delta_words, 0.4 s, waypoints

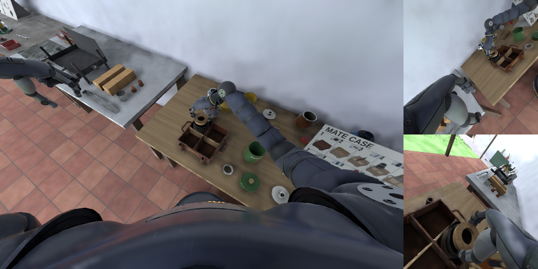R -3 568 433, 1 100 0, -95 1 32, 66, tips 15 6 124, 24 86 125, 6 87 125, -10 43 56, -22 42 51. L -422 302 305, 0 100 0, -71 0 -71, 53, tips 15 -13 125, 24 -80 126, 7 -81 126, -10 -40 66, -22 -39 59. Base. Head -5 60. Camera 704, 0 87 50, 100 0 0

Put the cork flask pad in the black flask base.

R down 10 cw 1 close 15t501516499i499492500m500493499r500500500l500500500 L near 1 open 1t500500500i500500500m500500500r500499499l500500500 B500500500
